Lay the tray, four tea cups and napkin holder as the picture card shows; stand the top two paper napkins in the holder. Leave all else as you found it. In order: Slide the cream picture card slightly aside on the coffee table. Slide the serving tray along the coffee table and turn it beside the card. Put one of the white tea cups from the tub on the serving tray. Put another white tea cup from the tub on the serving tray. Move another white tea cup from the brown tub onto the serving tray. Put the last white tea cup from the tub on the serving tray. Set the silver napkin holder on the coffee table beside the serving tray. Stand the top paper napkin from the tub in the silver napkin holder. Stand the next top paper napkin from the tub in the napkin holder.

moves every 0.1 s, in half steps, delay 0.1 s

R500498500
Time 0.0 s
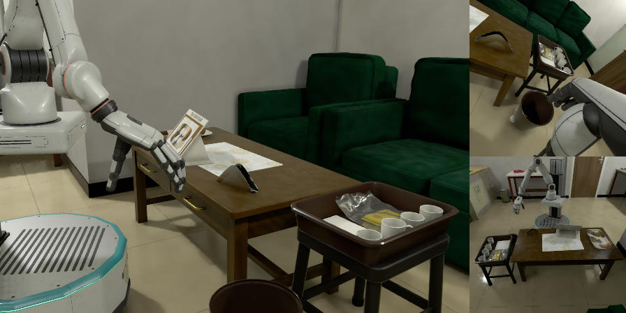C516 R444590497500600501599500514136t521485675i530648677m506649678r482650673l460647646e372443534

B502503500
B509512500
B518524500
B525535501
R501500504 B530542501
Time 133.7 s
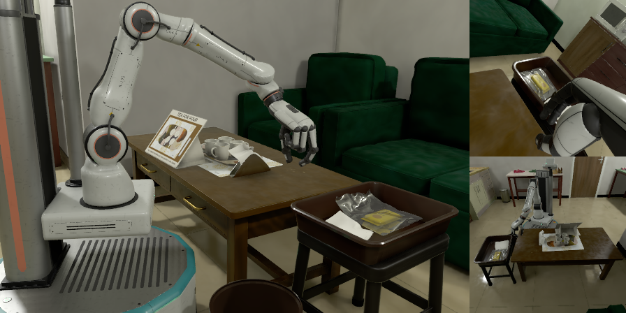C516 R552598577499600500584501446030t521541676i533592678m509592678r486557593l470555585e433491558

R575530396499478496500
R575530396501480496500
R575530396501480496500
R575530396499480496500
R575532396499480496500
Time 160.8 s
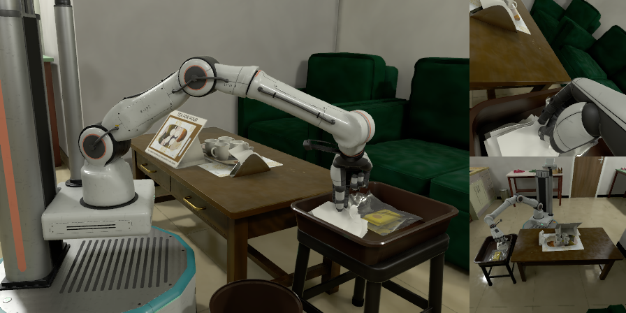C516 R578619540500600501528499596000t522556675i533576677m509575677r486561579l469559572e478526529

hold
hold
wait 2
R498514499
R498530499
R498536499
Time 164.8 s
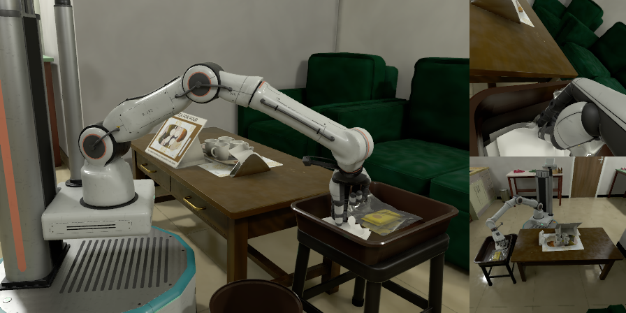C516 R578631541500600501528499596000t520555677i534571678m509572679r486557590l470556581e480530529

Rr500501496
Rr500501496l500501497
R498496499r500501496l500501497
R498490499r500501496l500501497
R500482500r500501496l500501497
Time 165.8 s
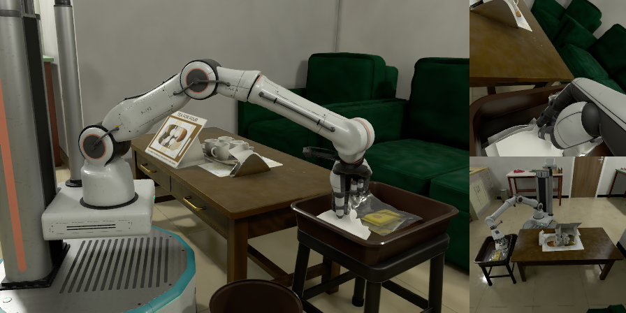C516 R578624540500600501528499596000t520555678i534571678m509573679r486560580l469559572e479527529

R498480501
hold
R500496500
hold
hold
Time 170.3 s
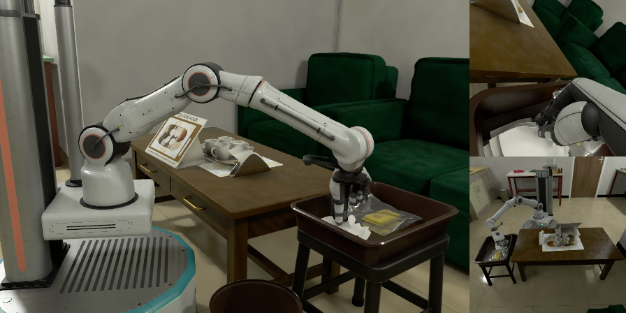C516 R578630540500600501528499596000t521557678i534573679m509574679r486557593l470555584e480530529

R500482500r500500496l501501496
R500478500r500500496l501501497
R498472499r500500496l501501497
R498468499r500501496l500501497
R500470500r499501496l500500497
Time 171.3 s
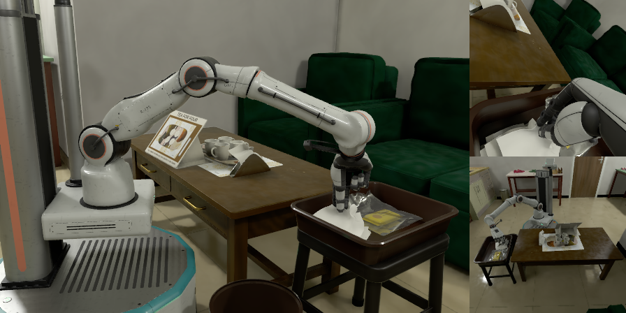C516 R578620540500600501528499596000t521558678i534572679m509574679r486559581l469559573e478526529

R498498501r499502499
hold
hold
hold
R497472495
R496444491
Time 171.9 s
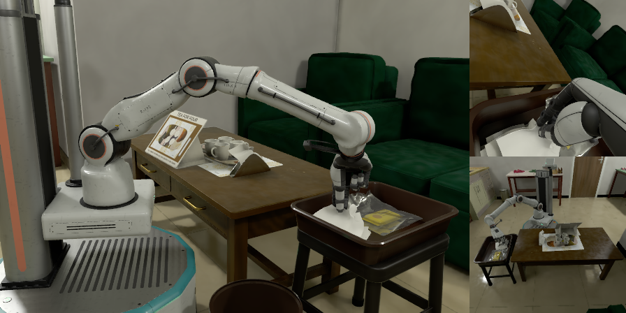C516 R578620541500600501528499596000t521558678i534572679m509574679r485561580l469559573e478526529

R497422489
R495418488500504500500
R495402488500512500500
R495394488499518502500
R495390488499522502500
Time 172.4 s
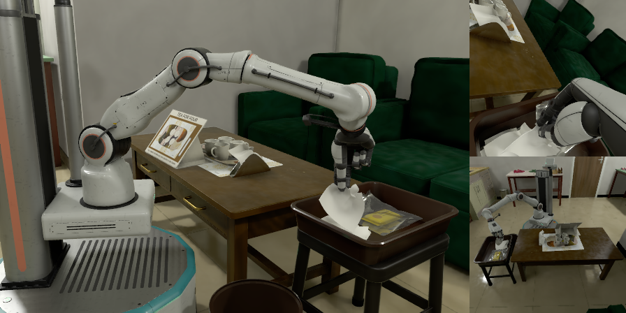C516 R577600538501600501532499595000t521558678i534572679m509574679r485561580l469559573e473519529

R494390490500526500500
R490388499502530499500
R482392512502532499500
R472410525500536500500
R464432540500540500500
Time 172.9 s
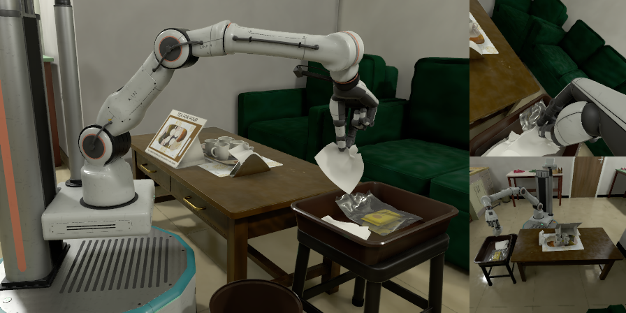C516 R575570537501600502556498583000t521558678i534572679m509574679r485561580l469559573e461507532

R458454553501540498500
R453466564501540496500
R452480570501540496500
R449488573501540496500
R448492575501540496500
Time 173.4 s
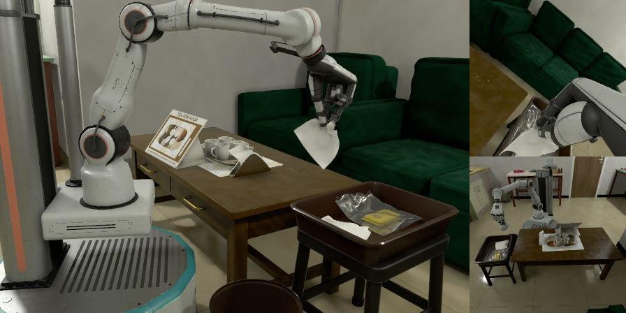C516 R564558552503600502583497556000t521558678i534572679m509574679r485561580l469559573e436491542

R449492573503538497500
R452494568503534497500
R457494565501532498500
R458494561501532498500
R458494563501534498500
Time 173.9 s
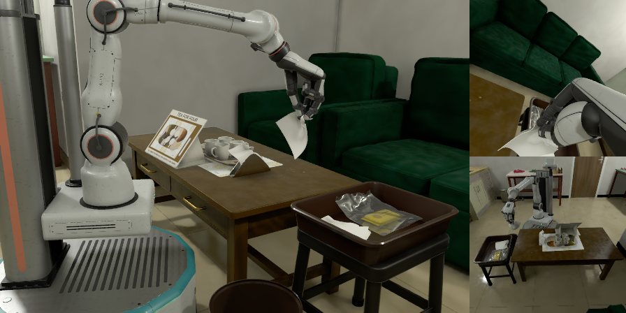C516 R551557571507600501597493524000t521558678i534572679m509573679r485561580l469559573e414487547

R458496561502532501500
R457496565502534501500
R454496568501536498500
R451494572499538498500
R451496573500540500500
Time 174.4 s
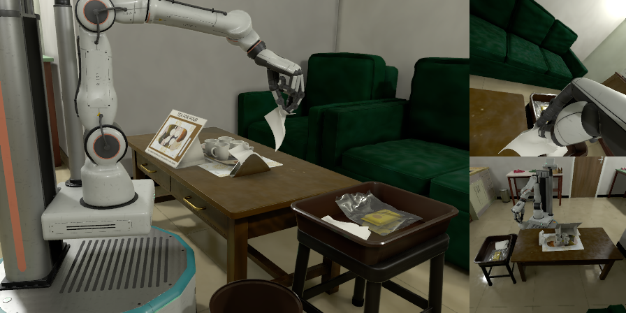C516 R540555588510600499599490491000t521558678i534573679m509573679r485561580l469559573e405486546

R449496577500542500500
R450498575498540499500
R450498575498540499500
R451498573499540502500
R457500565499534504500
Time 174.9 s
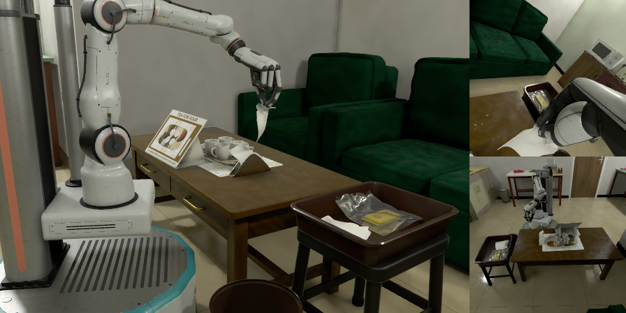C516 R526554608513599494588486455000t521558678i534573679m509573679r485561580l469559573e411487552

R466500549499526504500
R479502530499516504500
R493502510501508504500
hold
R499500496501500502500
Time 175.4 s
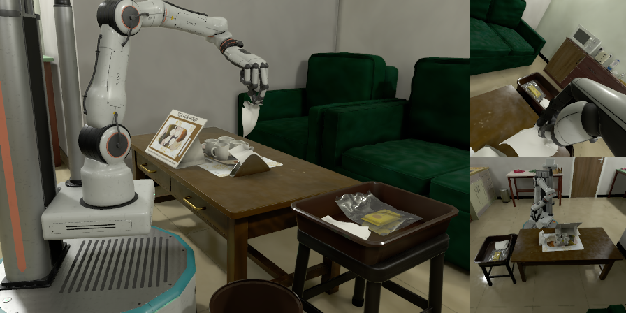C516 R519554620512599491576485437000t521558678i534573679m509573679r485561580l469559573e418488562

hold
hold
hold
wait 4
R501500498
R504504499500508500500
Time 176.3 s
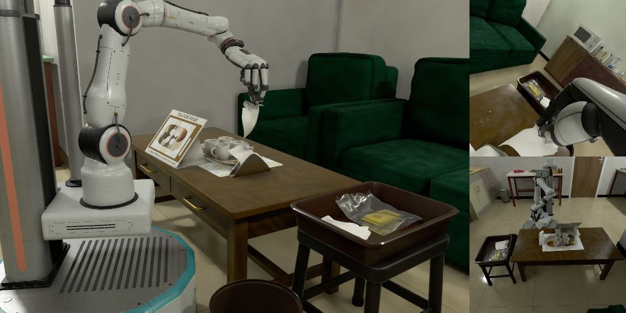C516 R519554620510599491577486437000t521558678i534573679m509573679r485561580l469559573e418488562

R506510500500518500500
R508514500501522498500
R510514501501522498500
R510514501502524499500
R510516501502524501500
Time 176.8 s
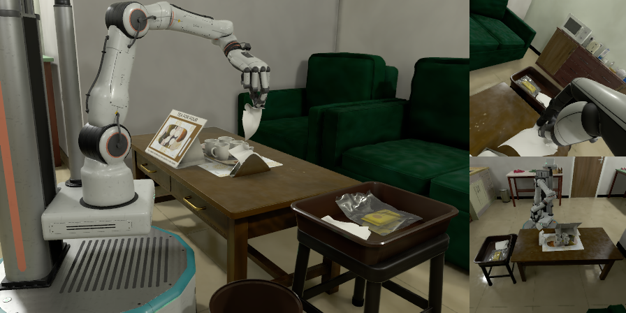C516 R521557620510599490566486426000t522558678i534573679m509573679r485561580l469559573e423490568

R510516501500524500500
R510516501501522498500
R511514499501522498500
R511514499500524500500
R508518500500522500500
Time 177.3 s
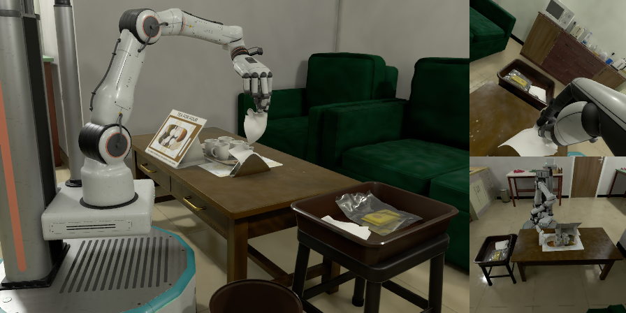C516 R523561620509599489548486413000t522558678i534573679m509573679r485561580l469559573e430495575

R506524502501518498500
R504530499501512498500
R502536499
R499538498
R498538499
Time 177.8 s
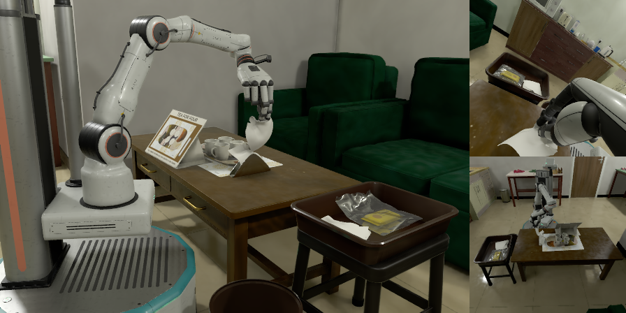C516 R525569621508599488534486407000t522558678i534573679m509573679r485561580l469559573e436499580

R498536499
R498532499
R499520498
hold
hold
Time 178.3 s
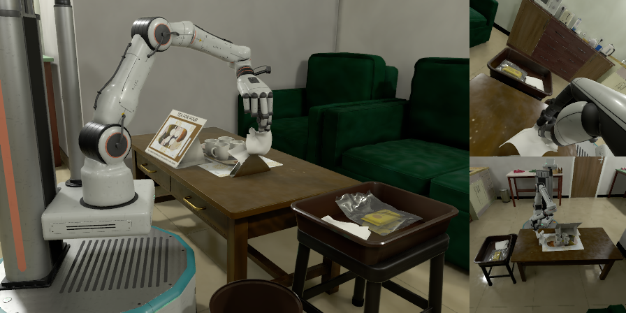C516 R525578621508599488535486407000t522558678i534573679m509573679r485561580l469559573e436499581

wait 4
R499498498
hold
hold
hold
R498482501494500498500
R495466505488500497500
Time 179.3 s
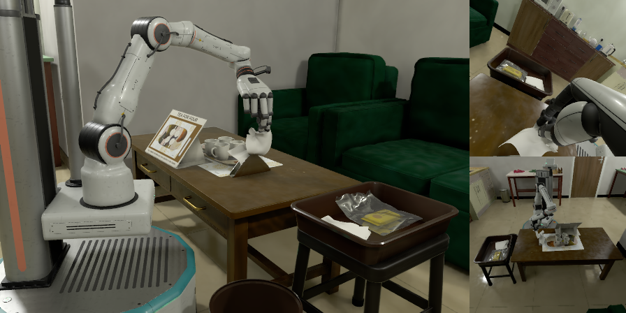C516 R525578620508599487535485407000t522558678i534573679m509573679r485561580l469559573e436499581

R493458510485500494500
R493460510485500494500
R493464509485500494500
R494468507487500494500
R497480503492500498500
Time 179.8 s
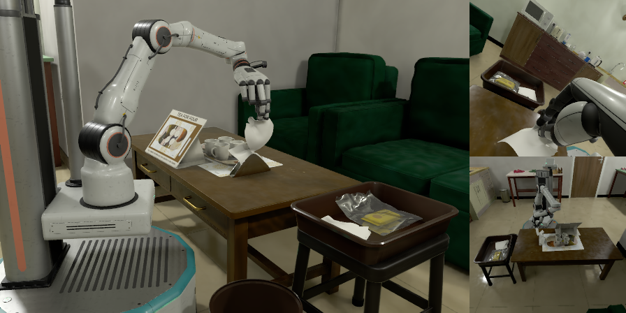C516 R524567623514596475534472410000t522558678i534573679m509573679r485561580l469559573e436501585

hold
hold
R499498498
hold
hold
hold
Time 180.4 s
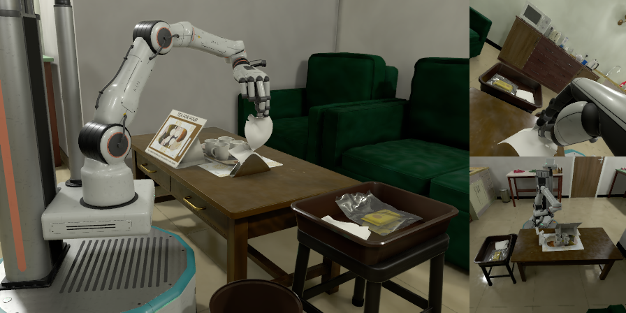C516 R524566623514595473534469411000t522558678i534573679m509573679r485561580l469559573e436502587

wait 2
R500500500
R503504511
R508508523
R506514522
R501520513
R498524506
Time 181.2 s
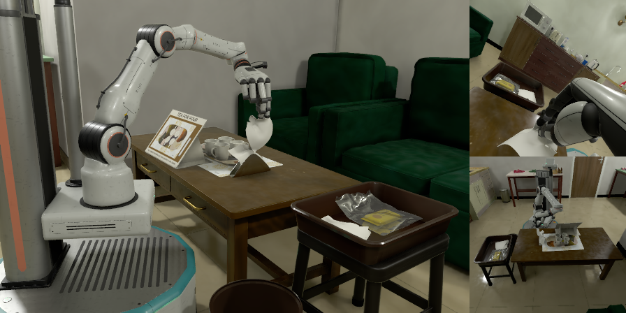C516 R525568627514595472534469411000t522558678i534573679m509573679r485561580l469559573e438505590

R495526503
R495524505
R494524507
R492526506500500500500
R493522504
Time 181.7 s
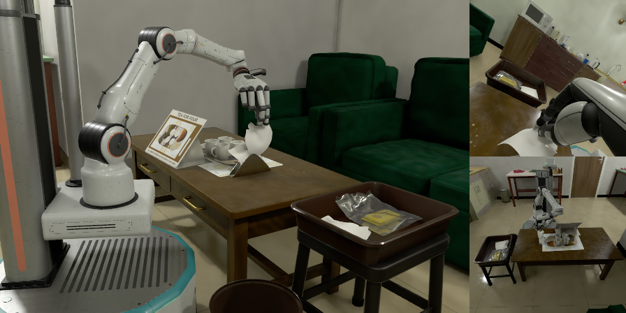C516 R524575629514595472534469411000t522558678i534573679m509573679r485561580l469559573e439506592

R495512503
hold
hold
R499498498
hold
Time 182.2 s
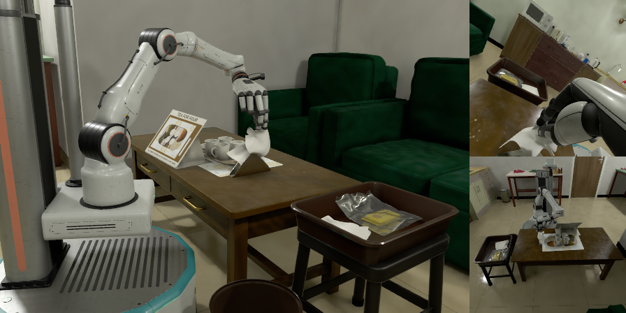C516 R523579630514595472534469411000t522558678i534573679m509573679r485561580l469559573e439507593

hold
hold
hold
R497504497504498499500
R495510496510496501500
R495514496512494501500
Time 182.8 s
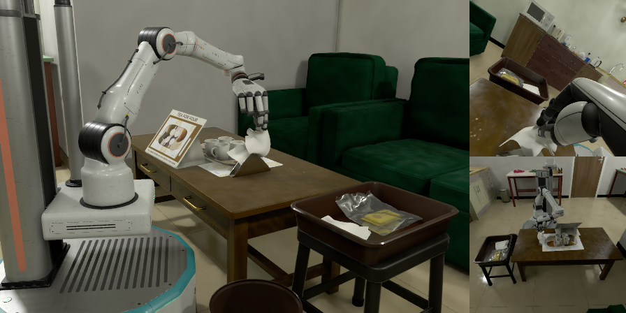C516 R523580629514596474535471411000t522558678i534573679m509573679r485561580l469559573e439506592

R495512496512494501500
R495514496512494501500
R495512495513494499500
R493514494513496499500
R495512496512496501500
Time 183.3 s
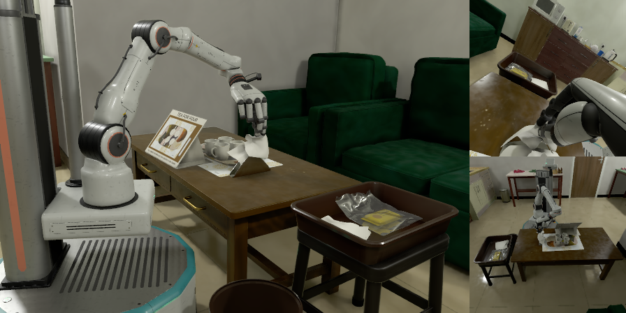C516 R522585629515598486540481410000t522558678i534573679m509573679r485561580l469559573e435501586

R495512496512494501500
R495512496512494501500
R495506496
hold
hold
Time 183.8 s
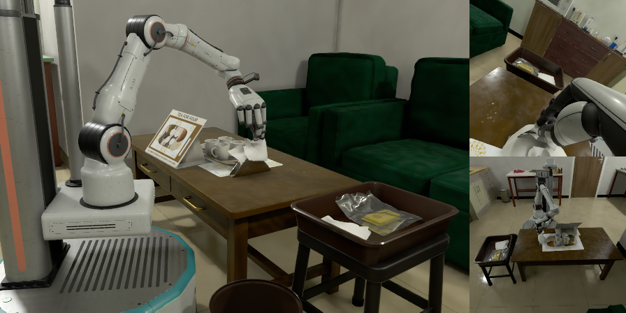C516 R521588629514599495543489410000t522558678i534573679m509573679r485561580l469559573e433498582

hold
R500498500
R501494498
R503474497
R507452496499498502500
R513442497499494502500
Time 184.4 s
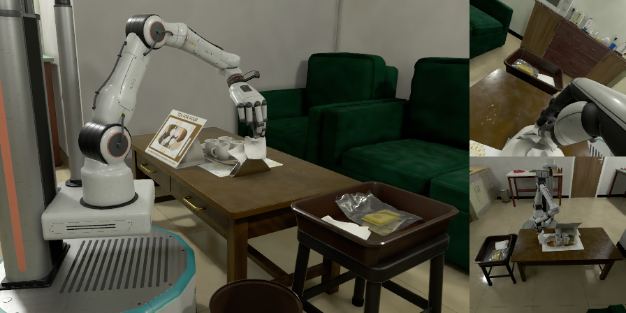C516 R521584629514599495543489411000t522558678i534573679m509573679r485561580l469559573e432498581

R517442499499492502500
R521450500499486502500
R524462503499480502500
R526470503500478500500
R526478503500478500500
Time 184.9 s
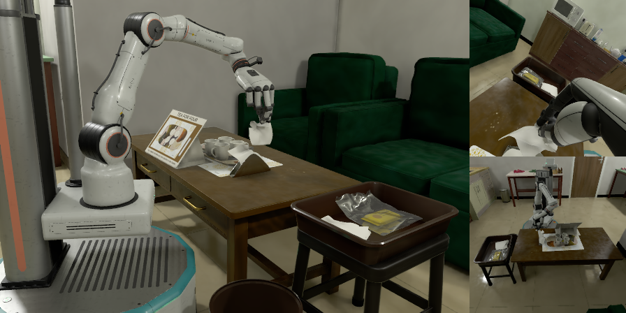C516 R527571630512599496555490417000t522558678i534573679m509573679r485561580l469559573e432496578

R524480503500476500500
R524482503501476498500
R522482504501478498500
R518484503501482498500
R510490501501490498500
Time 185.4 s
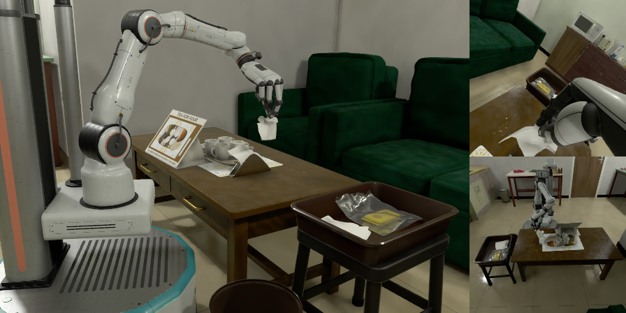C516 R534567631512599498572490431000t521558678i534573679m509573679r485561580l469559573e431495575

hold
hold
hold
hold
hold
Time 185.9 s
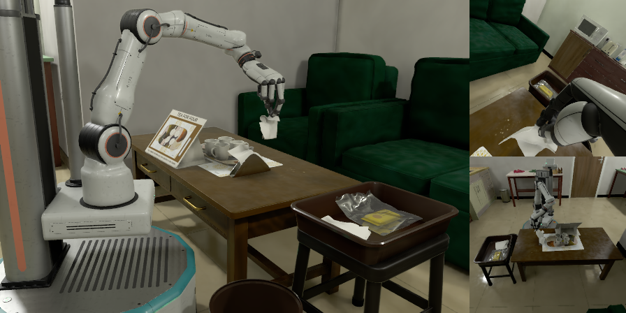C516 R535566631512599498573490433000t521558678i534573679m509573679r485561580l469559573e430494574

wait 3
R497498497500488500500
R495498496500476500500
R493496496500466500500
R491498495500458500500
R489498495500454500500
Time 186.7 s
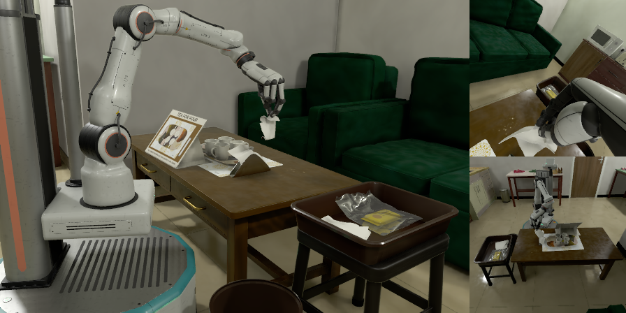C516 R534567631512599500585490449000t521558678i534573679m509573679r485561580l469559573e427492569

R489498495500452500500
R489498495500452500500
R489498495500452500500
R491498495500452500500
R491498495502452501500
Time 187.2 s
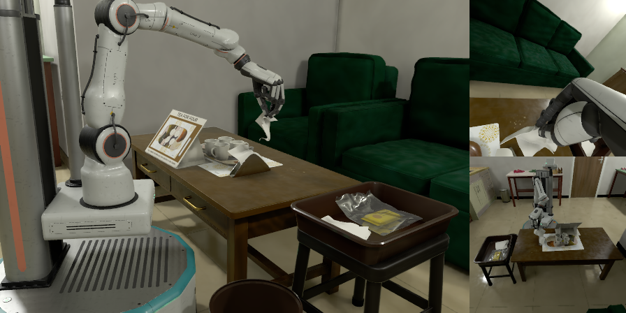C516 R531567630510599503599491492000t521558678i534573679m509573679r485561580l469559573e417488558

R491498493502454501500
R491498493500454500500
R491498495501454498500
R491498495501458498500
R493498494500460500500
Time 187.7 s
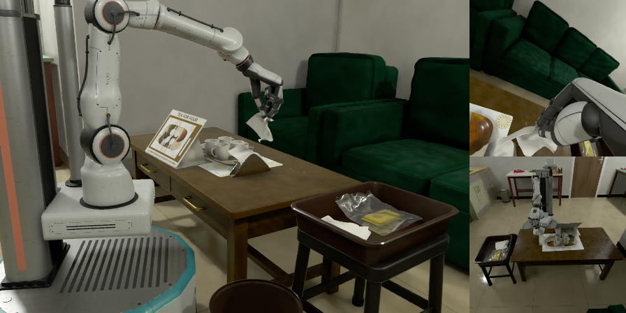C516 R528568630507600506593491535000t521558678i534572679m509573679r485561580l469559573e412487551

R493500494500460500500
R495500496502460501500
R493500496500460500500
R493500496500458500500
R493500496500456500500
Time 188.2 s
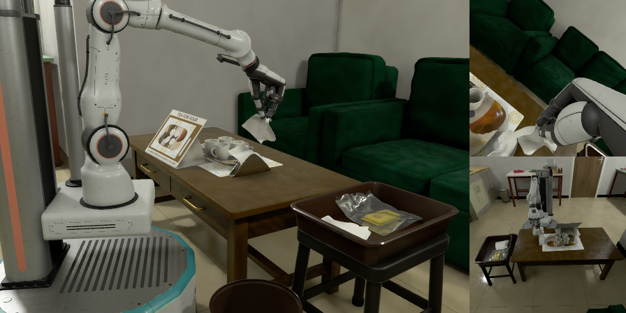C516 R526568629505600507573492568000t520559677i534572679m509574679r485561580l469559573e413487550

R493500496500454500500
R490500497499452502500
R490500497499452502500
R490500497502452501500
R490500497502452501500
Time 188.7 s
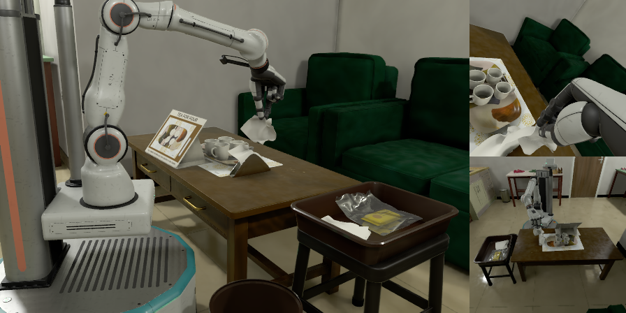C516 R524568628502600507537493593000t520559677i534572678m509574679r485561580l469559573e420488552

R490502497499452502500
R491502495498452501500
R490502497499452502500
R490502497499452502500
R490502497498452501500
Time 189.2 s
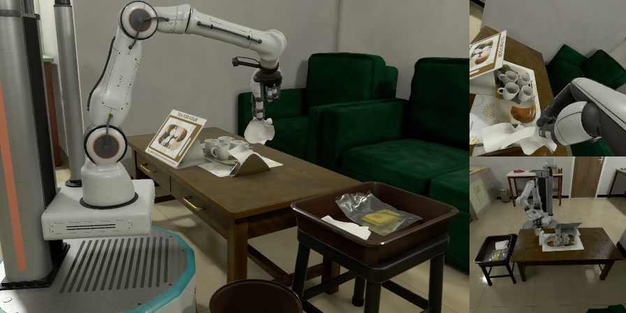C516 R521569628499600508492492599000t520559677i534572678m509574679r485561580l469559573e432491556

R490500497498456501500
R492500498499464502500
R494500498499474502500
R496500499499486502500
hold
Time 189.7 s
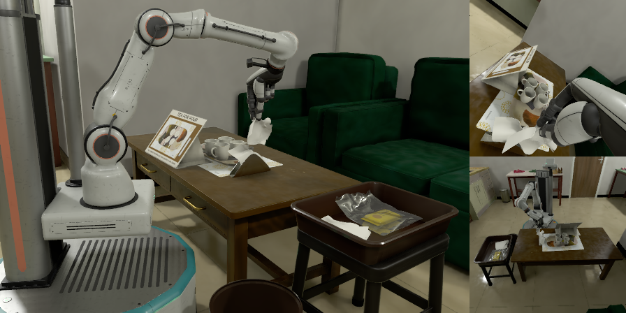C516 R519569628497600506460493592000t520559677i534572678m509574679r485561580l469559573e442495560

hold
R499498498
hold
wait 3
R501516504500496500500
R502534509500492500500
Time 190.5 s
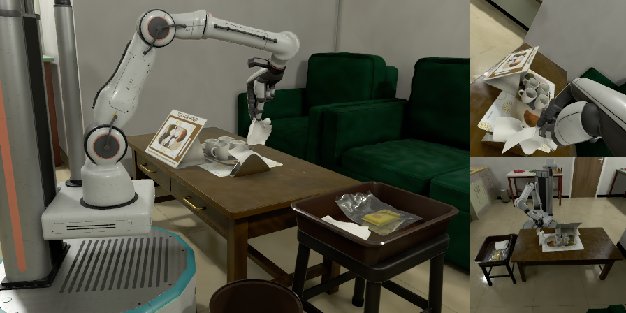C516 R519569628497600506460493591000t519559677i534572678m509574679r485561580l469559573e443496560

R500540506500492500500
R499532504
R498528501
R498526499
R498526499
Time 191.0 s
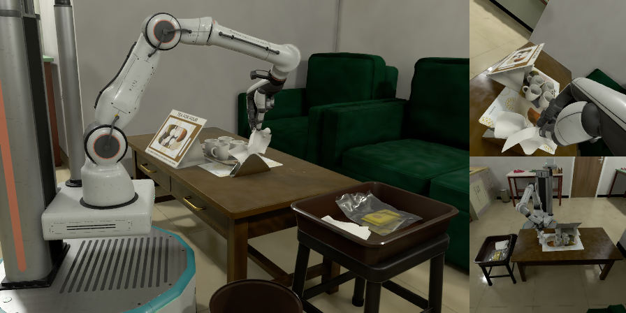C516 R519580629496600506456493589000t519559677i534572678m509574679r485561580l469559573e447498562

R496522499
R496512499
R499502498
hold
hold
hold
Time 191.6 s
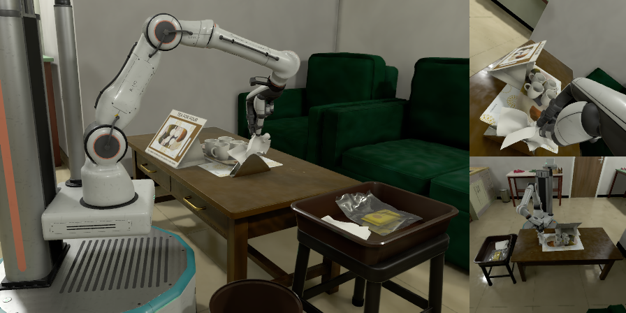C516 R519584629496600506456493589000t519559677i534572678m509574679r485561580l469559573e447498562

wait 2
R496508499
R496520499
R497524497
R497524497
R497524497
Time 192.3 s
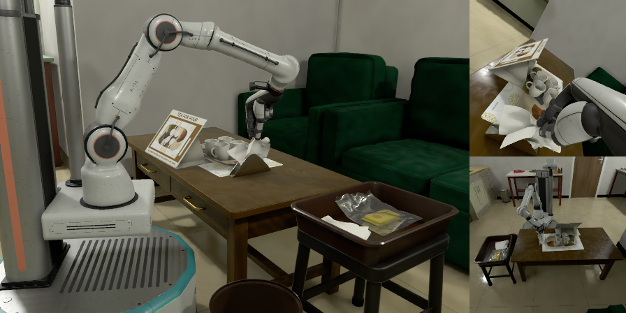C516 R519588629496600506456493589000t519559677i534572678m509574679r485561580l469559573e448498562

R496522499
R496512499
hold
hold
hold
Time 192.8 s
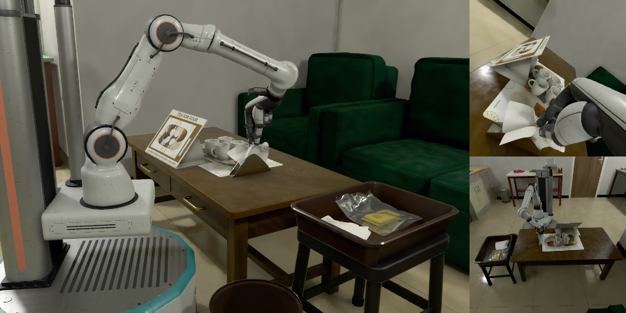C516 R518592629496600506456493589000t519559677i534572678m509574679r485561580l469559573e448499563

hold
hold
hold
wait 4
R499502496500502500500
R499508496499506498500
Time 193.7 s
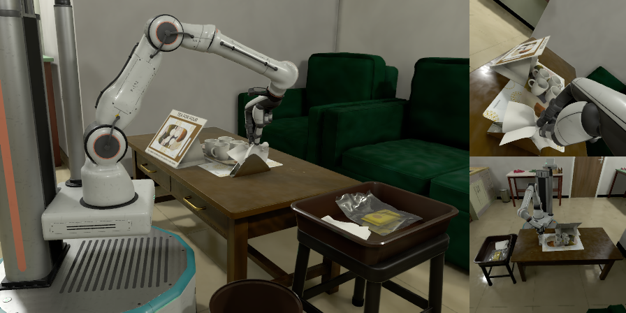C516 R518592629496600506456493589000t519559677i534572678m509574679r485561580l469559573e448499563

R499510496499510498500
R497508495498510499500
R498508493498508499500
R497508495499508498500
R497510495499510498500
